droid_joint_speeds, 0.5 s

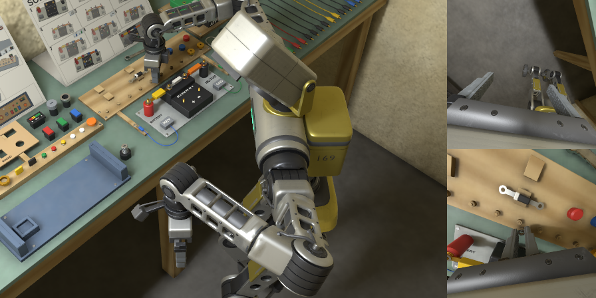R joints 39 82 -46 103 -97 85 28, 375 -439 896, 0 1 -100, -16 -99 -1, 14. L joints 1 115 23 126 -57 93 -138, 293 312 1115, 0 0 -100, 0 -100 0, 110. Torso joints 413. Base. Camera 277 1031 2279, -6 -64 -76, -100 5 4

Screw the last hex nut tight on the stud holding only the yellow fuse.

[0.15, -0.10, 0.07, 0.15, 0.00, 0.26, -1.54, 1.00, 0.00, 0.00, 0.00, 0.00, 0.00, 0.00, 0.00, 0.00, 0.000, 0.000, 0.000, 0.000]
